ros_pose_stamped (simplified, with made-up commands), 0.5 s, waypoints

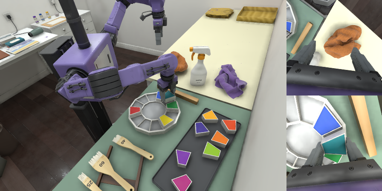R 478 -74 934, 0 0 -100, 73 69 0, 58. L 412 218 1124, 0 0 -100, 0 100 0, 94. Base. Camera 525 -686 1534, -21 70 -69, 98 17 -12
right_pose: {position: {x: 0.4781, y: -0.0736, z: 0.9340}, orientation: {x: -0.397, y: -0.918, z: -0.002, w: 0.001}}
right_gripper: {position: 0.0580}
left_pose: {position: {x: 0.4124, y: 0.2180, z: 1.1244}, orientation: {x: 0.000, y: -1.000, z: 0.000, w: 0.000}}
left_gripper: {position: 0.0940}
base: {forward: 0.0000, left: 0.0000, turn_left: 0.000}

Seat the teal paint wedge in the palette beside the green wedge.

right_pose: {position: {x: 0.4775, y: -0.0739, z: 0.9048}, orientation: {x: -0.396, y: -0.918, z: 0.002, w: 0.001}}
right_gripper: {position: 0.0520}
